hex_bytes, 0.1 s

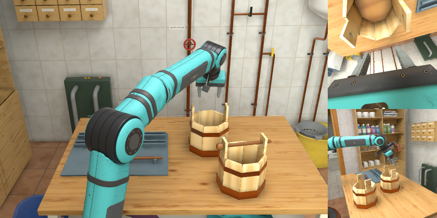R 174 599 1291, 4 90 44, -100 0 9, 65. Camera 829, -1 46 89, 100 2 0

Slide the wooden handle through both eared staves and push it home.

8228327E68D5749927681
